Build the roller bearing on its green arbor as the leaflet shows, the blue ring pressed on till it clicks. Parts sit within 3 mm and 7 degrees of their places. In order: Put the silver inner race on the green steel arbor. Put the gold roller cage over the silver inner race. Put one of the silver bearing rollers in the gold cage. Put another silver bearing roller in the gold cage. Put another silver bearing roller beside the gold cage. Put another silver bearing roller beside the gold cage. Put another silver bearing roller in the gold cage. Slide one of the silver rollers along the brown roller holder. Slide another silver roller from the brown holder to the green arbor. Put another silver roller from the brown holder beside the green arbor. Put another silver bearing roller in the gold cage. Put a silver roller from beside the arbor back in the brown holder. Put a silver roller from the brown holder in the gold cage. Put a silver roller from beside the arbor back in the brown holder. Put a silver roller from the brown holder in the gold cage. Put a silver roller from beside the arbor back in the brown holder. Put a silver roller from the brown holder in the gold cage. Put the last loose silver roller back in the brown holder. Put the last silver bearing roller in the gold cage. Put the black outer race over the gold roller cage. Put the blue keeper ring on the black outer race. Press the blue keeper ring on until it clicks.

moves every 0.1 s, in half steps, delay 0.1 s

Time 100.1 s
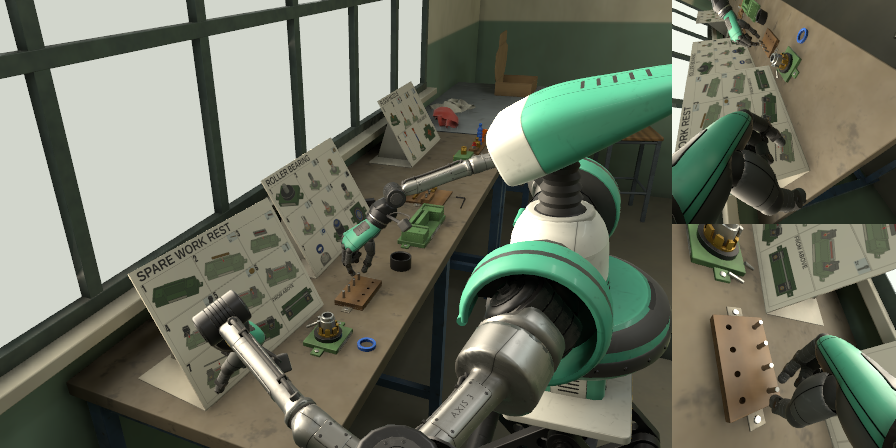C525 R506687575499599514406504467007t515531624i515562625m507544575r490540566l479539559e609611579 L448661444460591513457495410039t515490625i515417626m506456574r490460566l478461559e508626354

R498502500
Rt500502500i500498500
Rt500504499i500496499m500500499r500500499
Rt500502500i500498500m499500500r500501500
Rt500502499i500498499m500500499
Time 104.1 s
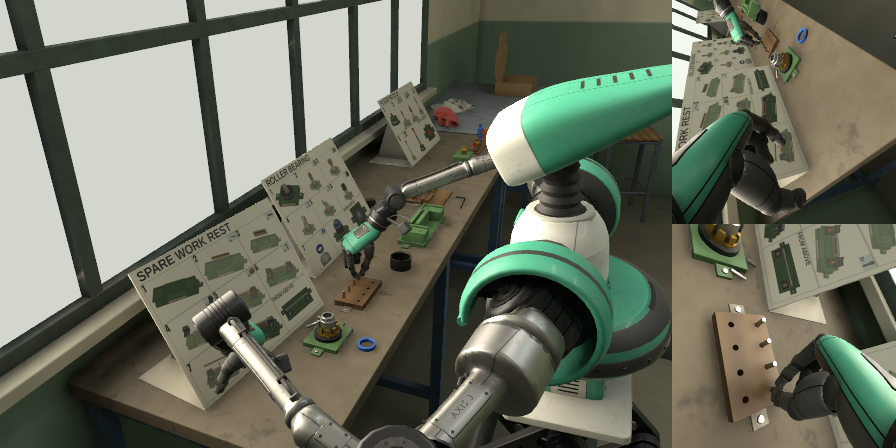C525 R506688575499599514406504467000t515538624i516556626m507544569r490541561l479540556e608612579 L448661444460591513457495410039t515490625i515417626m506456574r490460566l478461559e508626354

R500494500
R500492500
hold
hold
hold
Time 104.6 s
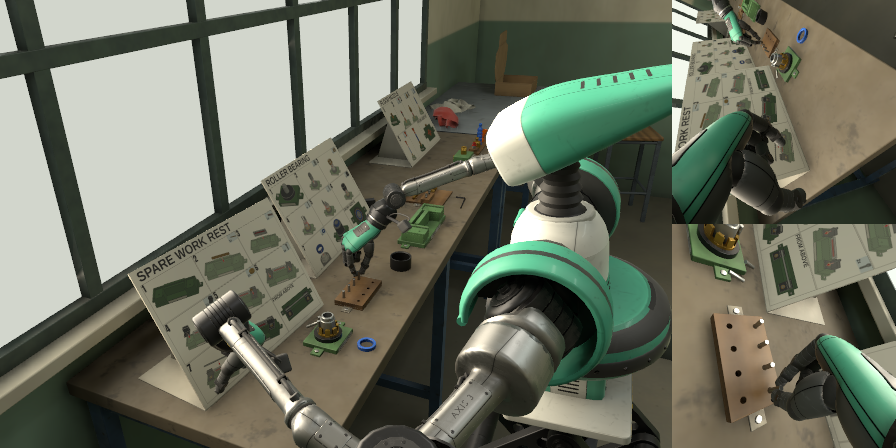C525 R506687575499599514406503467000t515538624i516556626m507544569r490541561l479540556e609611579 L448661444460591513457495410039t515490625i515417626m506456574r490460566l478461559e508626354

R502490500
R502480500
R500462498
R497448491
R487450461502500502500
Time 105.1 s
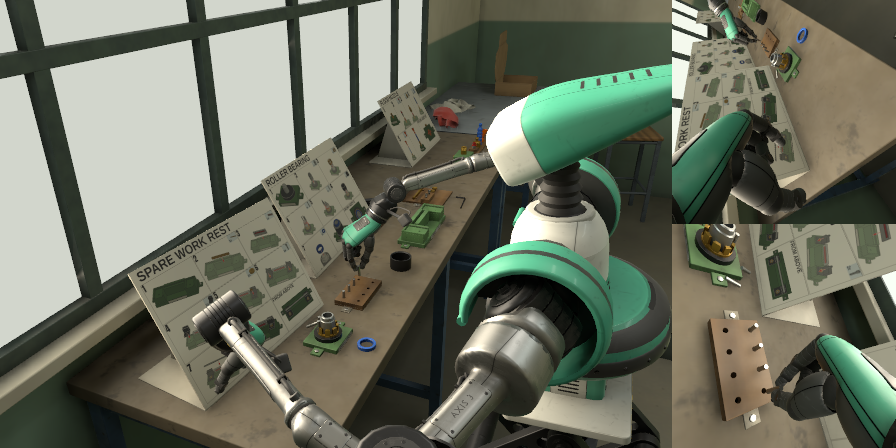C525 R506681575499599514406503467000t515538624i516556626m507544569r490541561l479540556e610611579 L448661444460591513457495410039t515490625i515417626m506456574r490460566l478461559e508626354

R474464430
R464480406500500502500e459482501
R462490397499500504500e451480499
R462496394499500504500 Le500498500
R462494394499500504500e438490493
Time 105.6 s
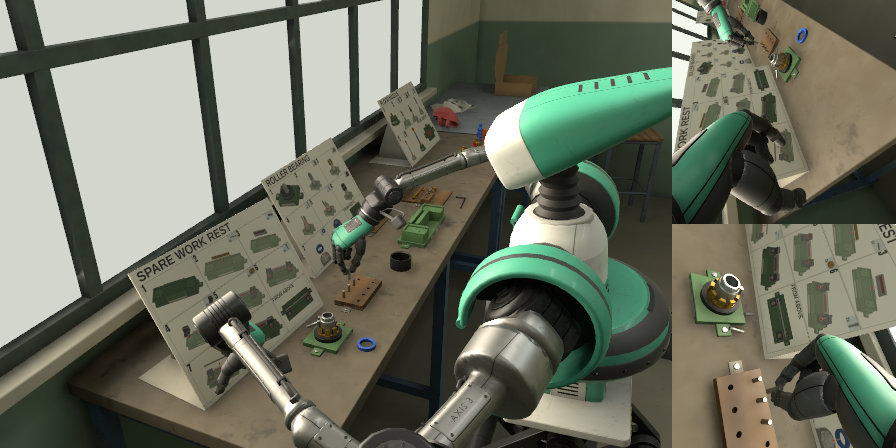C525 R498674553496599514406501467000t515538624i516556626m507544569r490541561l479540556e603607578 L448661444460591513457495410039t515490625i515417626m506456574r490460566l478461559e508627354

R462492394499500506500e429492487
R466502394497500504500e428496485
R464498406497500506500
R472510422
R482516452
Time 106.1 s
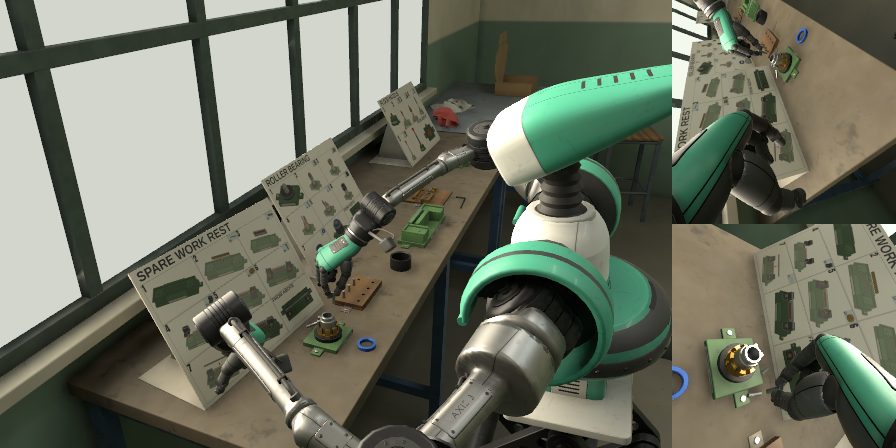C525 R489674526493599512406497467000t515538624i516556626m507544569r490541561l479540556e585604575 L448661444460591513457495410039t515490625i515417626m506456574r490460566l478461559e508626354

R494522479500498502500
R499516494
R500506500500500502500
hold
hold
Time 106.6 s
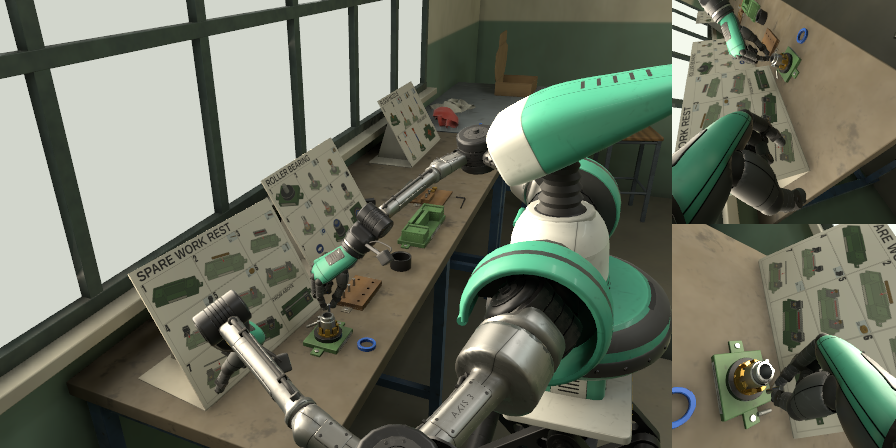C525 R487678522492599512406496466000t515538624i516556626m507544569r490541561l479540556e579606573 L448660444460591513457494410039t515490625i515417626m506456574r490460566l478461559e508626354

R494500497498500498500t502505498l500500499
R489502494496500497500
R487502494496500497500
R487504494496500497500
Rt500504499
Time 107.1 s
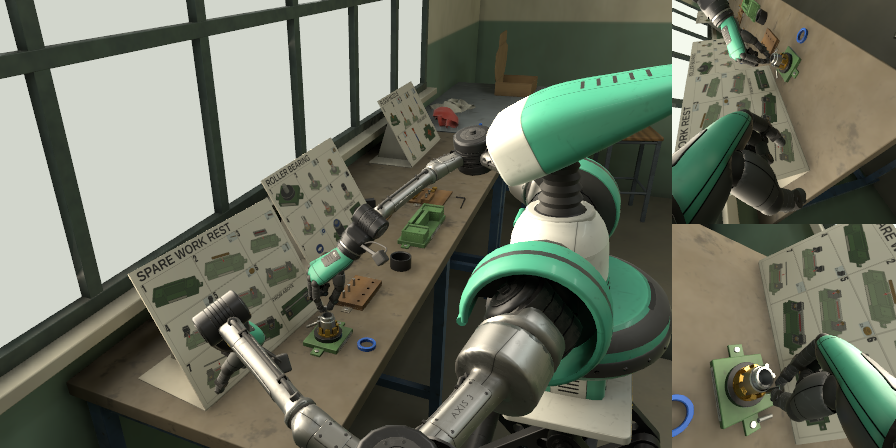C525 R485678521494599510406497466000t516538624i516556626m507544569r490541561l479540555e577607572 L448661444460591513457495410039t515490625i515417626m506456574r490460566l478461559e508626354

hold
R500498500
hold
hold
R500500498
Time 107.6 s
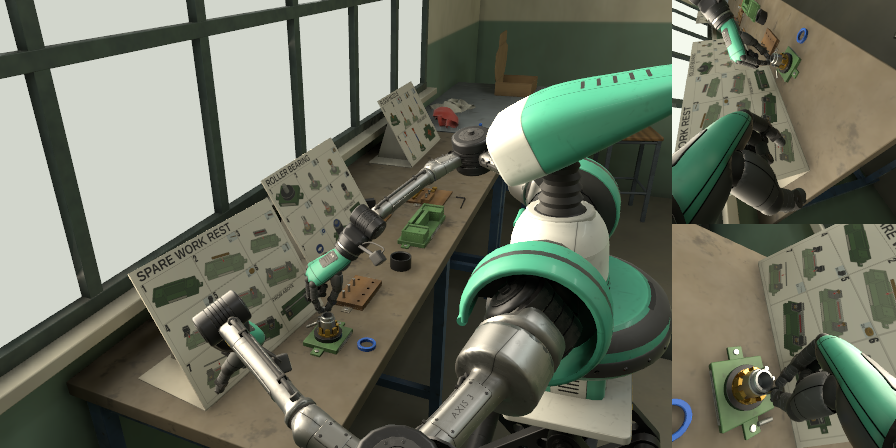C525 R484678520494599509406498466000t516537624i516555626m507544569r490541561l479540555e576607572 L448661444460591513457495410039t515490625i515417626m506456574r490460566l478461559e508626354

R500502498
R502504498
R502504500
R500504502
R500506502
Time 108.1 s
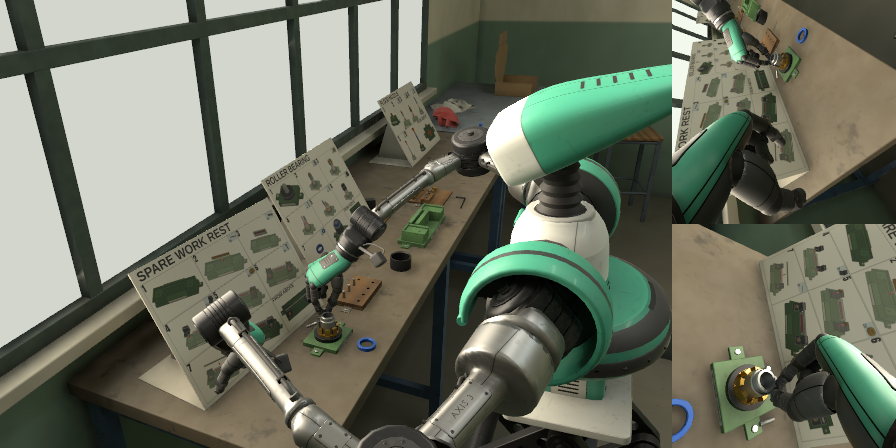C525 R484679520494599509406497466000t516537624i516555626m507544569r490541561l479540555e576607572 L448661444460591513457495410039t515490625i515417626m506456574r490460566l478461559e508626354

R500506500
R500506500
hold
hold
hold
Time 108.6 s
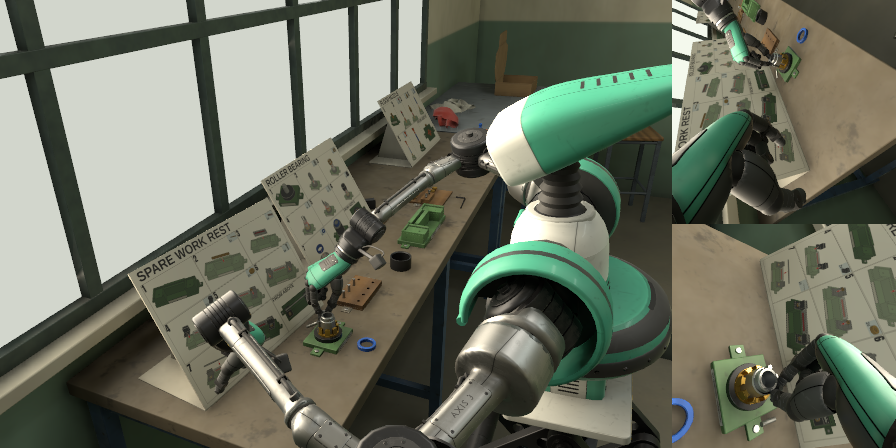C525 R484681520494599509406498466000t516537624i516555626m507544569r490541561l479540555e576608572 L448661444460591513457495410039t515490625i515417626m506456574r490460566l478461559e508626354

hold
Rt500502499i500497499
R502498500t501500500i500499500
R502496500t500499500i500501500
R500494500t500499500i500502500
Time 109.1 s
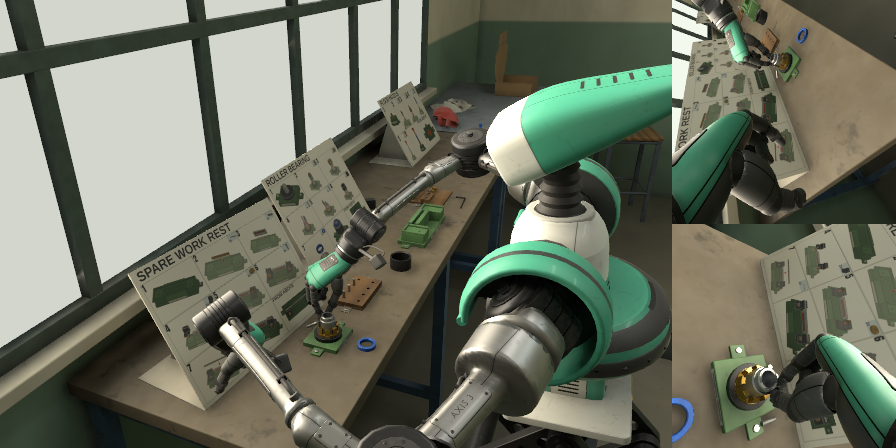C525 R484680520494599509406498466000t516536624i516556626m507544569r490541561l479540555e576608572 L448661444460591513457495410039t515490625i515417626m506456574r490460566l478461559e508626354

R500494500t500498500i500503500
R500492500t500497500i500503500
R502480502t499497500i499505500m500500502r500500502l500500502
R503470509500504500500t499499500i499502500m500499503e508480501
R514476535500518498500t499498500i499503500m500499503
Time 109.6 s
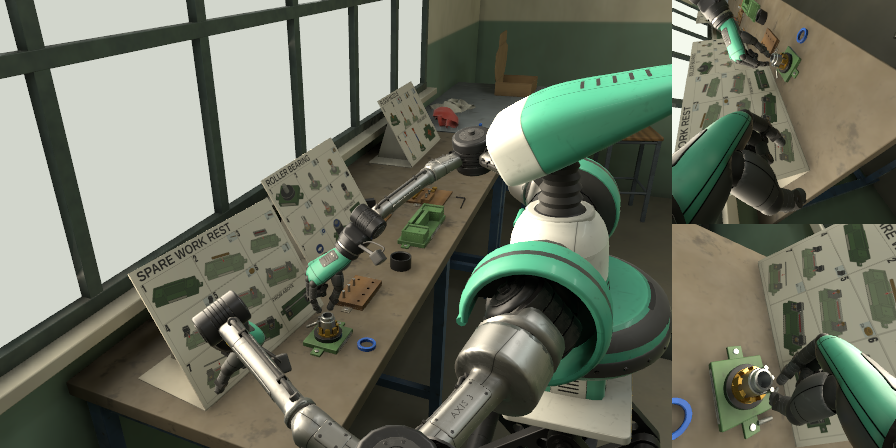C525 R484676521494599509406497467004t515533624i516561626m507543571r490541562l478540556e577606572 L448661444460591513457495410039t515490625i515417626m506456574r490460566l478461559e508626354

R527494566501532496500m500500502r500500502l500500502
R536510590501544496500m500500502
R541516601503548496500t500499500m500501502r499500502
R540518603503550496500l500500501e548504513
R539518601503550494500r500499501
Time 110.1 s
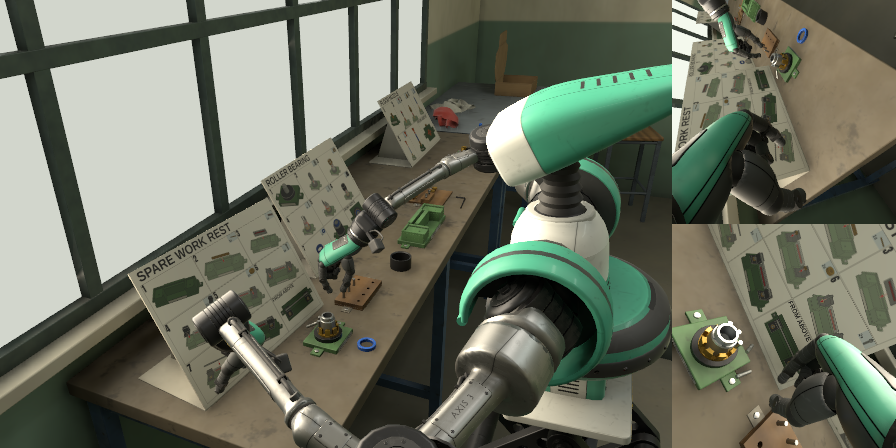C525 R494678544501599511400501505007t515531624i515563626m507544574r490541565l478540558e590607577 L448661444460591513457495410039t515490625i515417626m506456574r490460566l478461559e508626354

R537516600503550494500r500499501
R537518596503548496500l501499501
R530520579503538496500
R522524557503526496500
R511528530502514498500
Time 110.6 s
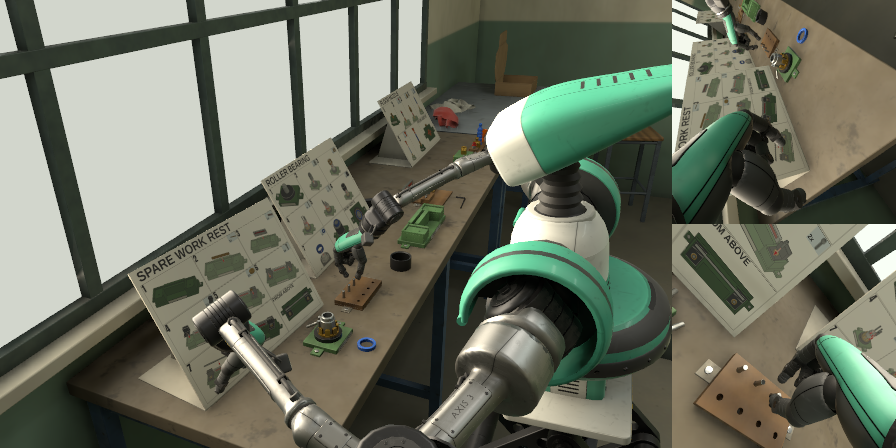C525 R502684566509599510409504541007t515531624i515563626m507544574r490540566l479539560e598610578 L448660444460591513457495410039t515490625i515417626m506456574r490460566l478461559e508626354

R504530511t500502500i500498500
R500518500t500504499i501494499m500500499r500500499l500500499
R500508498500500500500t500502500i500498500m499500500r500501500l501500500
Rr500500501l500500501
R500498500m500500501r500500501l500500501
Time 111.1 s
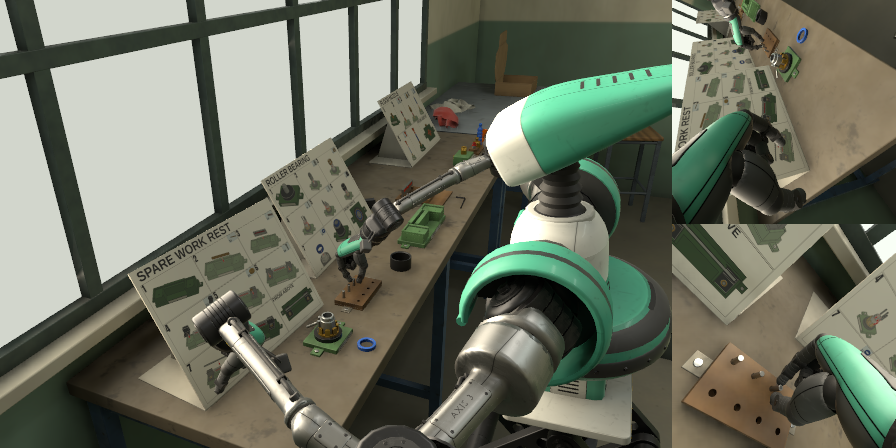C525 R503688567509599511410504543003t515534624i516559626m506544574r490540566l479539559e598611578 L448661444460591513457495410039t515490625i515417626m506456574r490460566l478461559e508626354

hold
hold
hold
hold
hold
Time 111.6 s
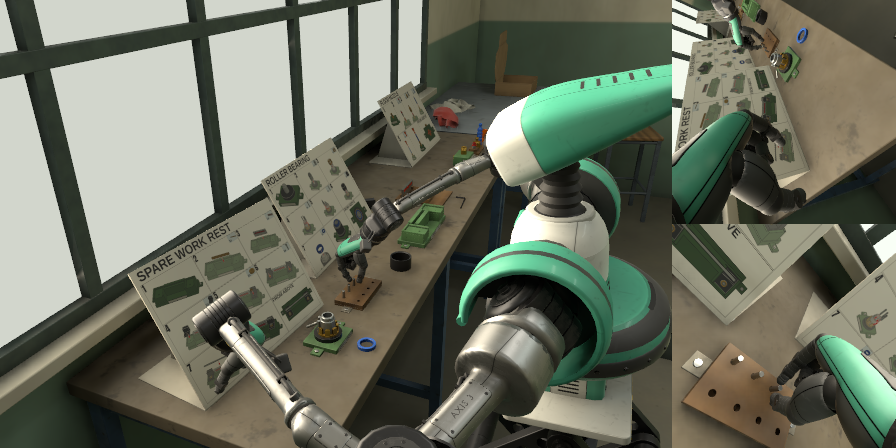C525 R503688567509599511410504543004t515533624i515560626m506544574r490540567l479539560e598611578 L448661444460591513457495410039t515490625i515417626m506456574r490460566l478461559e508626354

hold
hold
R498500498502502500500
R498502498e492496499
Re494496499
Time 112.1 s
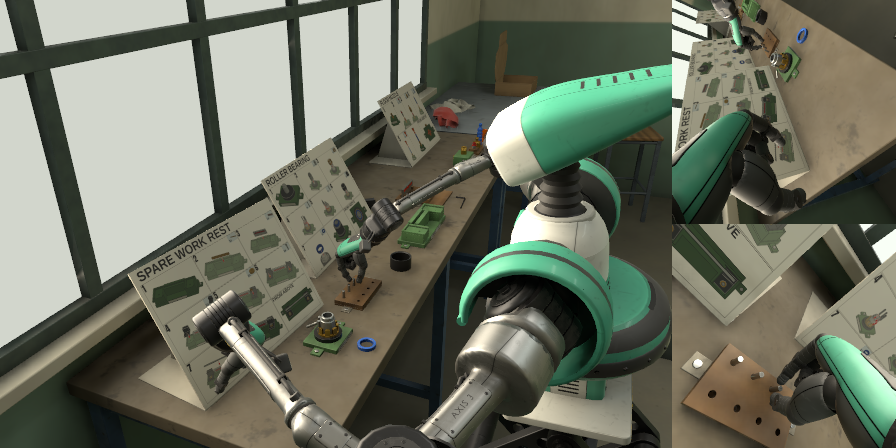C525 R503688567509599511410503544004t515533624i515560626m506544574r490540567l479539560e597611578 L448661444460591513457495410039t515490625i515417626m506456574r490460566l478461559e508626354

hold
R502500500
hold
hold
hold
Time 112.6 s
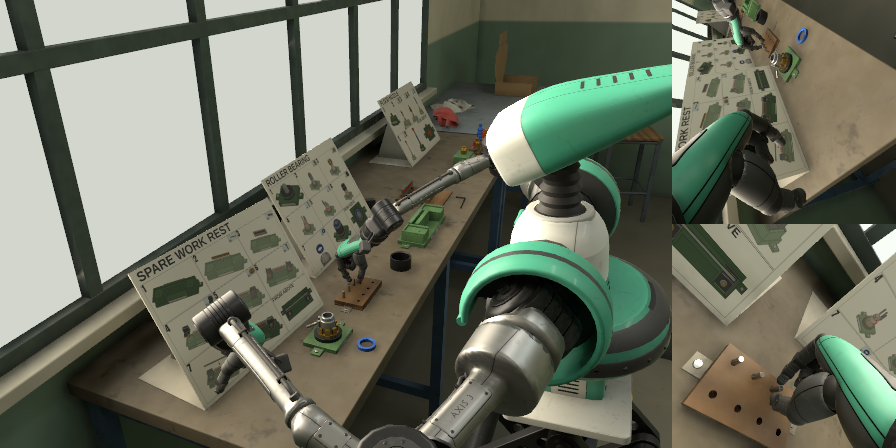C525 R503688567509599511410503544004t515533624i515560626m506544574r490540567l479539560e597611578 L448661444460591513457495410039t515490625i515417626m506456574r490460566l478461559e508626354

Rt500505500i501494500
hold
Rt500505500i501493500
Rt500501500i500497499
Rt501505498i501493497m500500498r500500498l500500498
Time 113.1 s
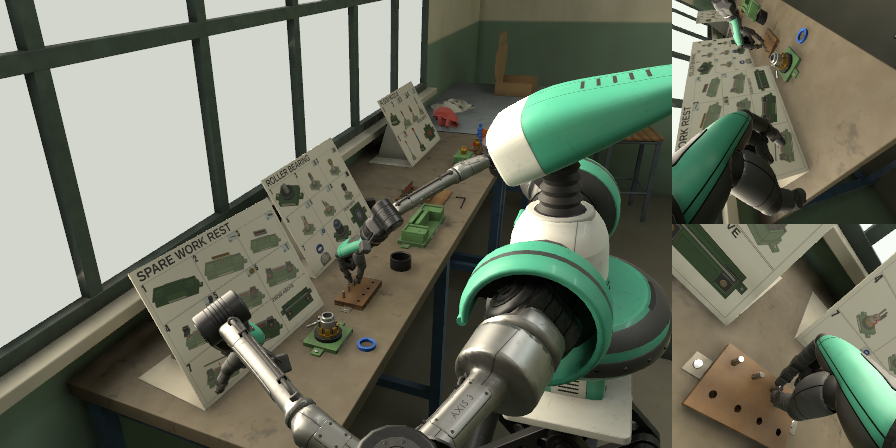C525 R503688567509599511410503544000t515536625i516556626m506544574r490540567l479539560e597611578 L448661444460591513457495410039t515490625i515417626m506456574r490460566l478461559e508626354

Ri501494498m500500497r500500497
Rt500507498i501494498m500500497r500500497l501500497
Rt500506499m500500497r500500497
hold
Rm500500498r500501498l500501498
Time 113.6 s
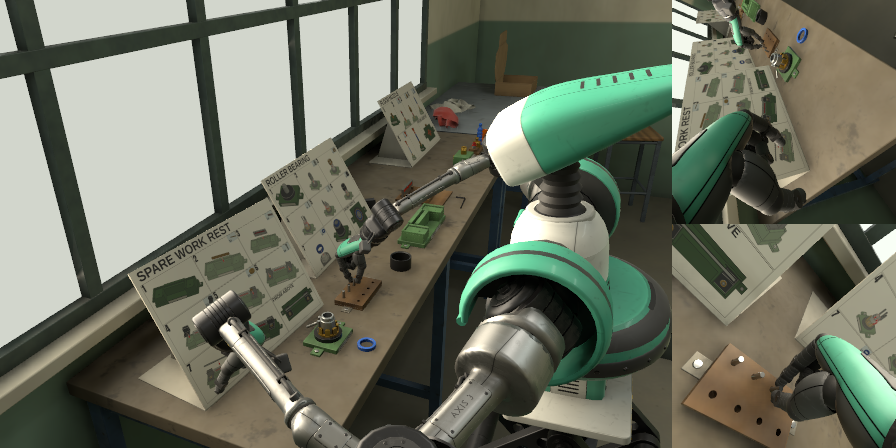C525 R503688567509599511410503544000t515537625i516555626m506544570r490540562l479539557e597611578 L448661444460591513457495410039t515490625i515417626m506456574r490460566l478461559e508626354

hold
hold
hold
R500496500
R500494500
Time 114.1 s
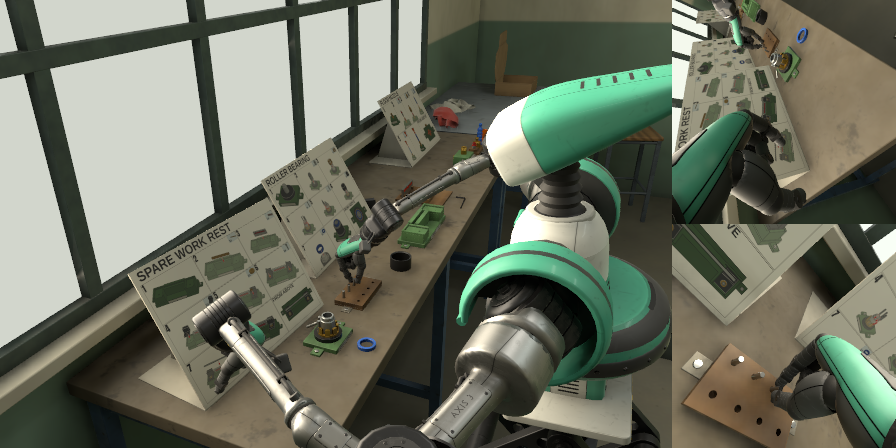C525 R503688567509599511410503544000t515537625i516555626m506544569r490541561l479540555e597611578 L448661444460591513457495410039t515490625i515417626m506456574r490460566l478461559e508626354

R500492500
hold
R500496500
hold
hold
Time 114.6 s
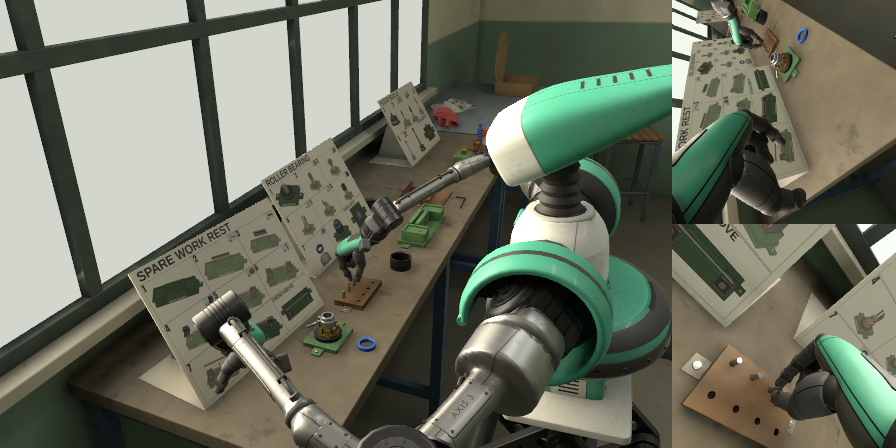C525 R502687567509599511410503544000t515537625i516555626m506544569r490541561l479540555e597610578 L448661444460591513457495410039t515490625i515417626m506456574r490460566l478461559e508626354

hold
R502504500
R502508500t501505498i501496499m500500499
Rt500502500i500499500m500500499
R500502498t500499500i500501500m500500501
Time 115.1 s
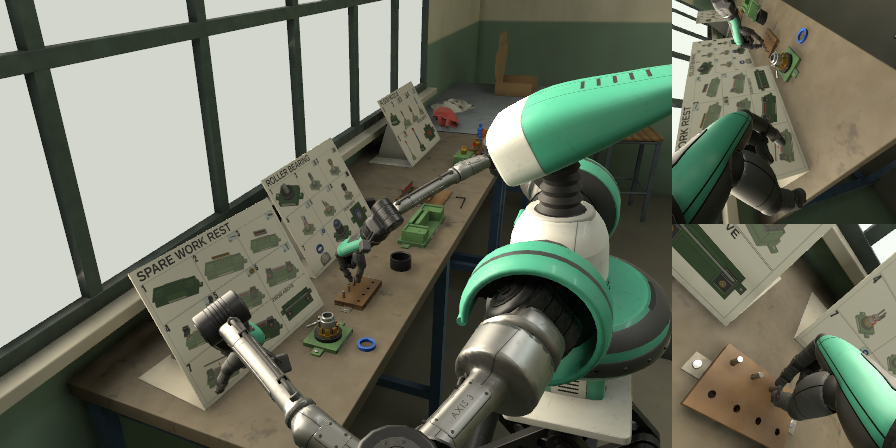C525 R503688567509599512410503544000t515537625i516555626m507544568r490541561l479540555e597611578 L448661444460591513457495410039t515490625i515417626m506456574r490460566l478461559e508626354

Rt500498500m500500501
Rt501497500i500502500
Rt500497500i499502500
Rt500495500i499506500m500500501r500500501l500500501
Rm500500502r500500502l500500502
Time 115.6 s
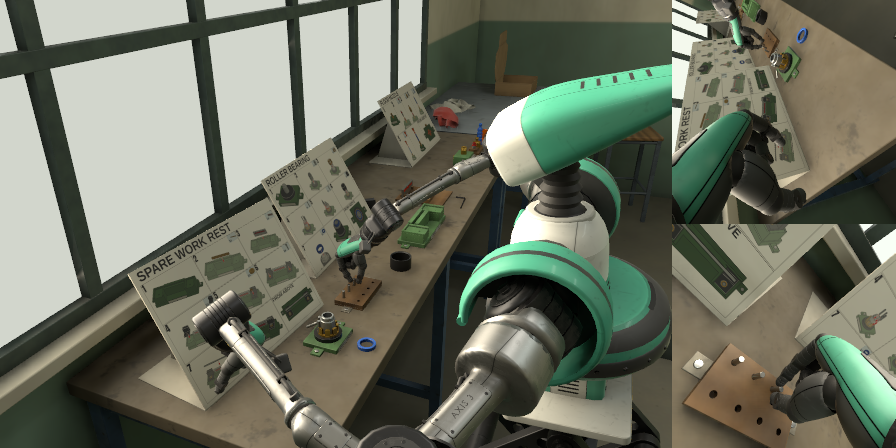C525 R503688567509599511410503544004t515533625i516558626m507544570r490541561l479540555e597611578 L448661444460591513457495410039t515490625i515417626m506456574r490460566l478461559e508626354

Rt500498500m500500502
Rm500500502r500500502l500500502
Rm500500502r500500502
Rr500500502
Rm500500502r500500502l500500501
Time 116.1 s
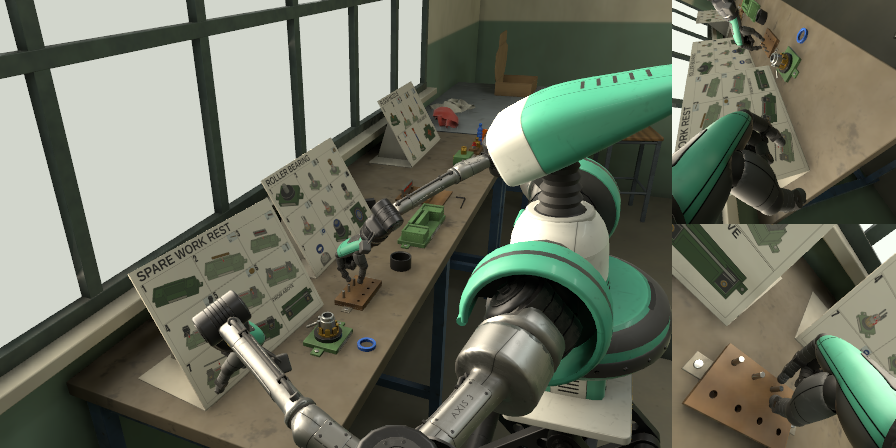C525 R503688567509599511410503544008t515531625i515562626m507544573r490541565l478540558e597611578 L448661444460591513457495410039t515490625i515417626m506456574r490460566l478461559e508626354

hold
hold
Rl501499501
hold
hold
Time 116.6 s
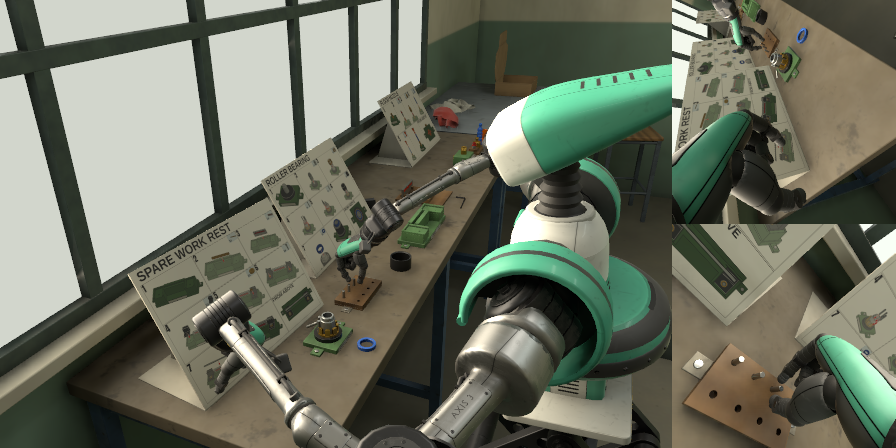C525 R503688567509599511410503544008t515531625i515562626m507544574r490541566l479539559e597611578 L448661444460591513457495410039t515490625i515417626m506456574r490460566l478461559e508626354

hold
hold
R502498500
hold
hold
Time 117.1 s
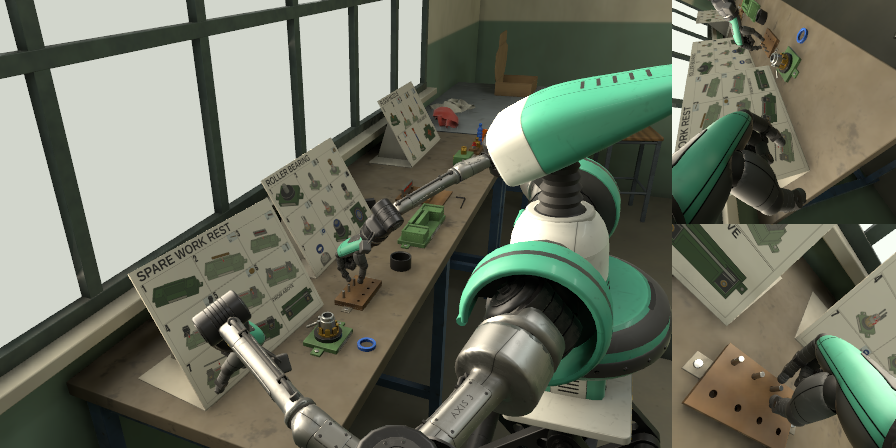C525 R503688567509599511410503544008t515531625i515562626m507544574r490541566l479539560e597611578 L448661444460591513457495410039t515490625i515417626m506456574r490460566l478461559e508626354

hold
Rt500507500i501493500
hold
Rt500507499i501492499
R500500500t501506499i501493499
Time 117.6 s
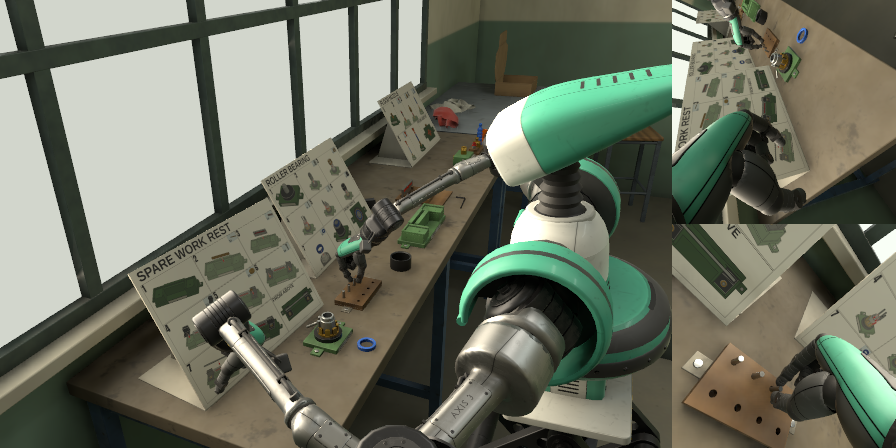C525 R503688567509599511410503544000t515537625i516556626m507544574r490541566l479539560e597611578 L448661444460591513457495410039t515490625i515417626m506456574r490460566l478461559e508626354

Rt501504499i501495499
Rt501505498i501494498m500500497r500500498l500500498
Rr500500497
Rm500500497r500500497l500500497
Rt500505499m500500497r500500497
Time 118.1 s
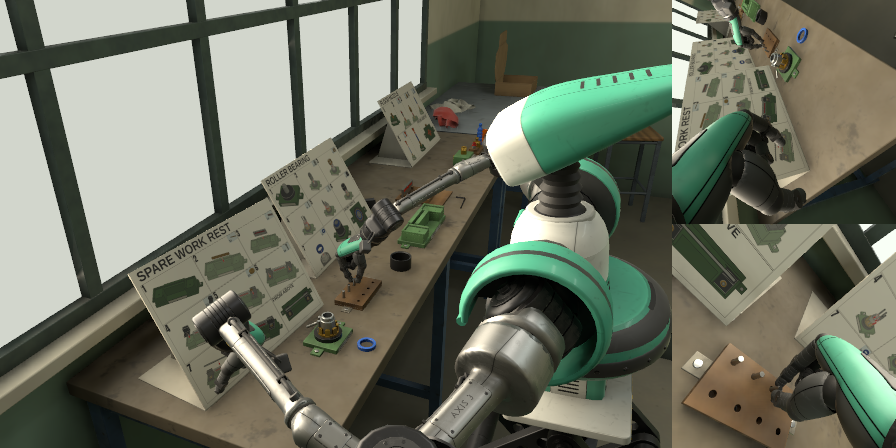C525 R503688567509599511410503544000t515537624i516555626m507544572r490540564l479539558e597611578 L448661444460591513457495410039t515490625i515417626m506456574r490460566l478461559e508626354

hold
R500498500m500500498r500501498l500501499
R500496500
R500494500
R500492500
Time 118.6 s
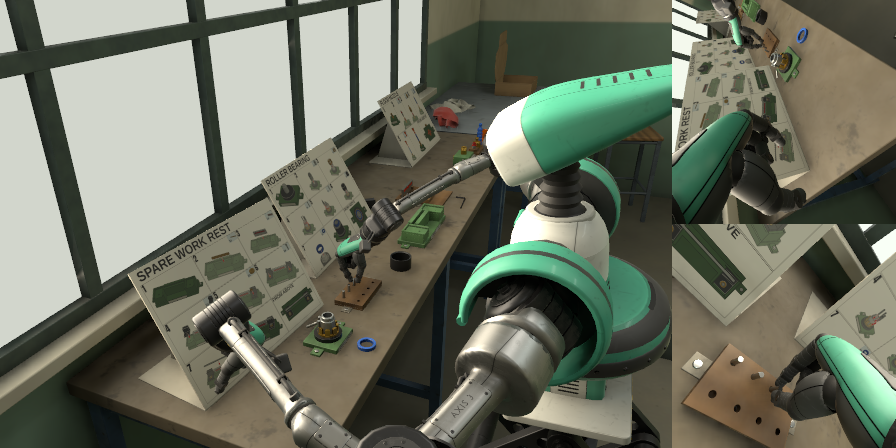C525 R503687567509599511410503544000t515537625i516555626m507544569r490541561l478540555e597611578 L448661444460591513457495410039t515490625i515417626m506456574r490460566l478461559e508626354

hold
hold
hold
R502490500
R502478500
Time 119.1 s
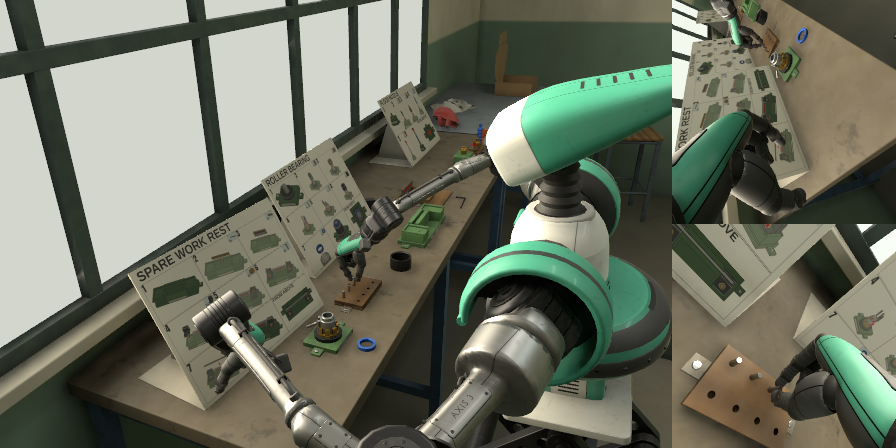C525 R503687567509599511410503544000t515537625i516555626m507544569r490541561l478540555e597610578 L448661444460591513457495410039t515490625i515417626m506456574r490460566l478461559e508626354

R500456498
R496442487t501504499i501496499
R489448449502498502500i500497499e482478497
R480468411e451476491
R473484389502498502500t500503499
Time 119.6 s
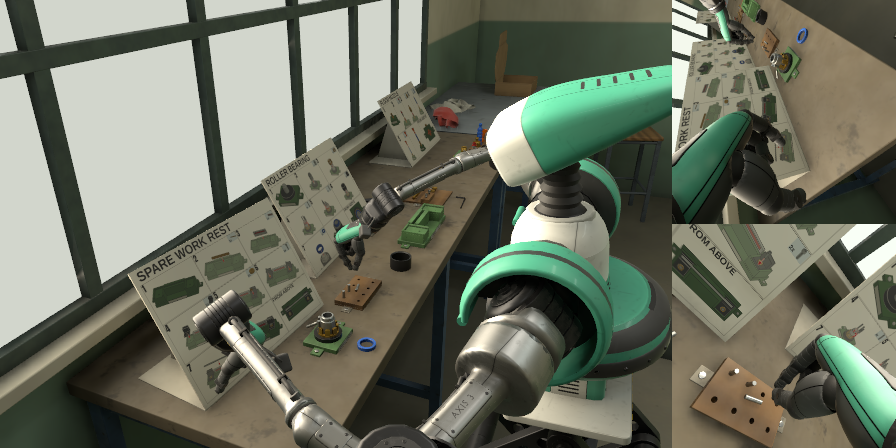C525 R501675560508599512410502543000t515540624i517552625m507544568r490541561l478540555e598607578 L448661444460591513457494410039t515490625i515417626m506456574r490460566l478461559e508626354

R472490383503500505500
R475496382503500505500e412490472
R474494384501498504500e411492465
R477496392501498504500e417496463
R480504409501498504500e426502460
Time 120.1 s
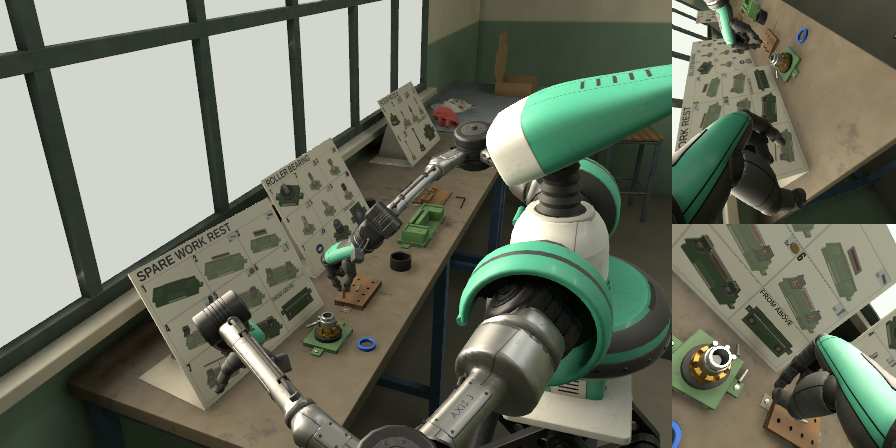C525 R494673530504599514409498542000t515540624i517552625m507544568r490541561l478540555e577604572 L448661444460591513457494410039t515490625i515417626m506456574r490460566l478461559e508626354

R486514443
R495526473
R499520494
hold
hold
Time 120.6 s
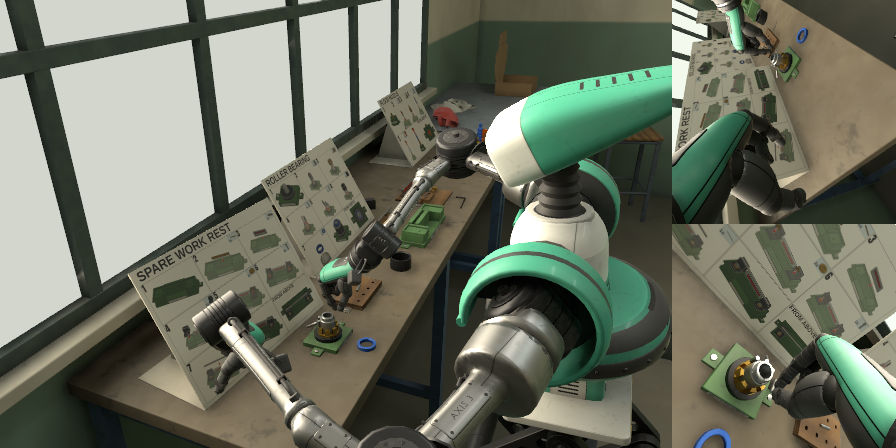C525 R492677519503599514409496542000t515540624i517552625m507544568r490541561l478540555e565606566 L448661444460591513457495410039t515490625i515417626m506456574r490460566l478461559e508626354

hold
R505490507
R508484522t500502499i500499499m500500501r500500501
R509492548498502498500t500495500i499506500m500499504r500499503l501499502
R509508571497502495500t500491500i499510500m500500505r500498504l501498503
